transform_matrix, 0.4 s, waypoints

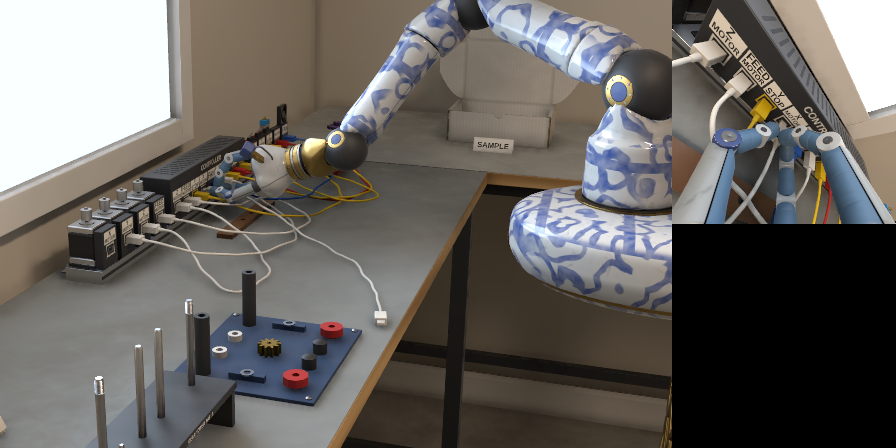R 749 -72 57, 93 -7 -35, 8 -92 39, 4, tips 0 -14 146, 1 1 140, -10 10 145. Base. Camera 110 1491 527, 25 -92 -31, -96 -27 2
matrix: 0.353 0.078 0.933 0.749 0.387 -0.919 -0.070 -0.072 0.852 0.386 -0.354 0.057; gripper: 0.004; thumb: 0.000 -0.014 0.146; index: 0.001 0.001 0.140; middle: -0.010 0.010 0.145
base: 0.000 0.000 0.000

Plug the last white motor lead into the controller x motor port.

matrix: 0.325 0.072 0.943 0.753 0.380 -0.923 -0.060 -0.071 0.866 0.378 -0.327 0.057; gripper: 0.000; thumb: 0.000 0.000 0.139; index: -0.004 -0.002 0.137; middle: 0.006 -0.003 0.134
